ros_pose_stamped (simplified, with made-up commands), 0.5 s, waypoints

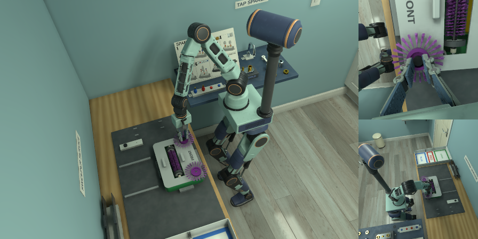R 377 46 103, 3 3 -100, 98 17 4, 22. Base. Camera 594 1131 1490, -13 -66 -74, -95 30 -10
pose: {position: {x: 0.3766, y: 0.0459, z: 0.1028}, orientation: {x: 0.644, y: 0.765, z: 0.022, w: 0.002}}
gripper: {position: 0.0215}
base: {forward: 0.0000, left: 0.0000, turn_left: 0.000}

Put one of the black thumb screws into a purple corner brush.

pose: {position: {x: 0.3779, y: 0.0452, z: 0.1037}, orientation: {x: 0.917, y: 0.397, z: 0.026, w: 0.004}}
gripper: {position: 0.0172}
base: {forward: -0.0004, left: 0.0002, turn_left: 0.000}
